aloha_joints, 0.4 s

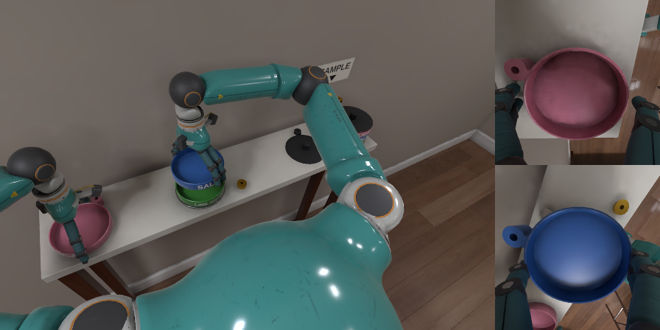R joints 123 46 -68 106 -76 97 59, 432 -17 102, 0 -1 -100, -87 -49 0, 126, tips 0 -76 144, 12 76 145, -12 75 145. L joints 96 92 -63 122 -82 87 -129, 434 294 17, -1 0 -100, -100 7 1, 126, tips 0 88 138, 12 -87 138, -12 -87 138. Torso joints 372. Base. Camera -36 116 651, 56 -35 -75, -47 -88 6
[1.671, 1.598, -1.098, 2.128, -1.426, 1.511, -2.257, 1.00, 0.000, 0.088, 0.138, 0.012, -0.087, 0.138, -0.012, -0.087, 0.138, 2.152, 0.807, -1.189, 1.853, -1.331, 1.696, 1.034, 1.00, 0.000, -0.076, 0.144, 0.012, 0.076, 0.145, -0.012, 0.075, 0.145, 0.372, 0.000, 0.000, 0.000]

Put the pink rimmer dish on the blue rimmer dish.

[1.671, 1.598, -1.098, 2.128, -1.426, 1.511, -2.257, 1.00, 0.000, 0.074, 0.146, 0.012, -0.074, 0.147, -0.012, -0.074, 0.146, 2.105, 0.801, -1.216, 1.879, -1.383, 1.657, 1.043, 0.94, 0.000, -0.048, 0.151, 0.012, 0.054, 0.151, -0.012, 0.055, 0.151, 0.372, 0.000, 0.000, 0.000]
